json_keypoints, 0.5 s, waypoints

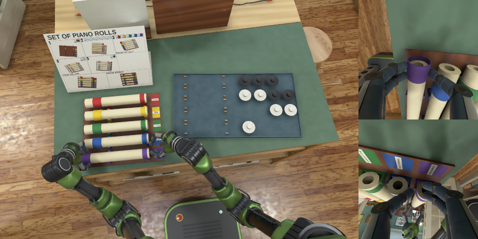R 490 205 52, 3 67 -75, -97 -18 -19, 17, tips 0 -18 145, 12 17 147, -12 17 147. L 483 501 53, 0 -10 -99, 100 -4 0, 40, tips 0 28 145, 12 -29 146, -12 -29 146. Base. Camera 251 115 1194, 30 -3 -95, -13 -99 0
{"right": {"points": [487.1, 125.2, 141.0, 508.3, 208.4, 55.2, 472.3, 201.8, 48.0], "thumb": [0.0, -17.7, 145.3], "index": [11.5, 16.8, 146.8], "middle": [-11.5, 16.6, 146.6]}, "left": {"points": [482.9, 513.7, 172.3, 512.6, 500.1, 52.9, 452.6, 502.5, 52.8], "thumb": [0.0, 28.3, 144.8], "index": [11.5, -29.0, 146.3], "middle": [-11.5, -28.6, 146.0]}, "base": [0.0, 0.0, 0.000]}

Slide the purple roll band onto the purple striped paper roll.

{"right": {"points": [487.2, 125.1, 141.0, 508.4, 208.3, 55.1, 472.3, 201.7, 48.0], "thumb": [0.0, -17.3, 145.9], "index": [11.5, 16.7, 146.8], "middle": [-11.5, 16.7, 146.6]}, "left": {"points": [481.4, 470.6, 172.2, 503.2, 457.2, 52.9, 458.8, 459.0, 52.8], "thumb": [0.0, 21.1, 143.0], "index": [11.5, -22.6, 145.4], "middle": [-11.5, -22.1, 145.0]}}
